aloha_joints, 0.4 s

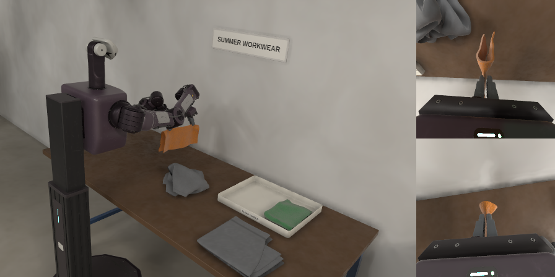R joints 74 -8 -33 38 -74 -72 106, 704 11 1046, 44 -4 -90, -8 -100 0, 4. L joints 24 -6 -26 111 -12 -112 33, 529 28 1046, 43 -4 -90, 8 100 0, 5. Torso joints 761. Base. Camera -804 -1384 1757, 71 60 -36, 66 -75 8
[0.426, -0.106, -0.450, 1.935, -0.211, -1.947, 0.576, 0.04, 1.295, -0.141, -0.579, 0.671, -1.295, -1.255, 1.845, 0.04, 0.761, 0.000, 0.000, 0.000]

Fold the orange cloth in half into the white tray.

[0.426, -0.106, -0.450, 1.935, -0.210, -1.948, 0.576, 0.06, 1.295, -0.140, -0.580, 0.671, -1.293, -1.254, 1.844, 0.06, 0.761, -0.003, -0.124, 0.012]
